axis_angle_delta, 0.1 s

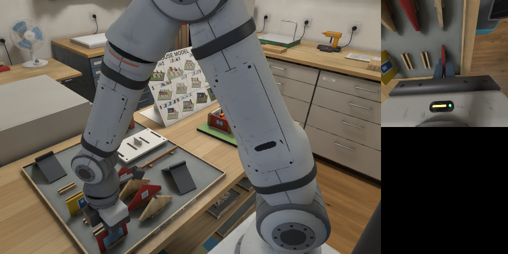R 363 217 39, 0 0 -100, -100 -8 0, 5. Base. Camera -56 345 585, 63 -57 -52, -67 -74 1

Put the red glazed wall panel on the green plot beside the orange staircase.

position: 0.0 0.0 1.0; gripper: 0.0
